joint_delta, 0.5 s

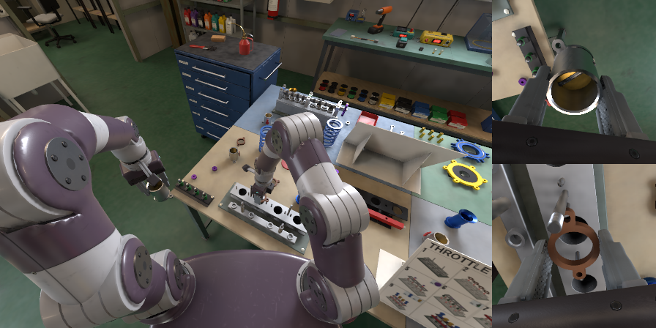R joints -19 41 20 100 1 19 138, 419 -66 856, -1 0 -100, 86 -50 -1, 52. L joints 19 -5 16 119 0 50 14, 327 282 1093, -1 1 -100, -54 84 1, 50. Torso joints 734. Base. Head 0 52. Camera 17 1 1603, 61 0 -79, 0 -100 0

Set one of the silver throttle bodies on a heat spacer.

R499539511476504473497490 L500500500499500501500490 B500500500 E501500
